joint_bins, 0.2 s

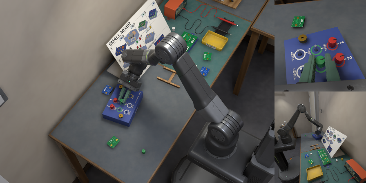R joints 8 53 74 54 72 56, 591 66 84, 1 78 -63, 100 -1 0, 17. Torso joints 450. Base. Camera -75 752 1652, 34 -41 -85, -83 -56 -6

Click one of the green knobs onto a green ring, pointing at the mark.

128 131 128 129 126 125 0 128 128 128 128
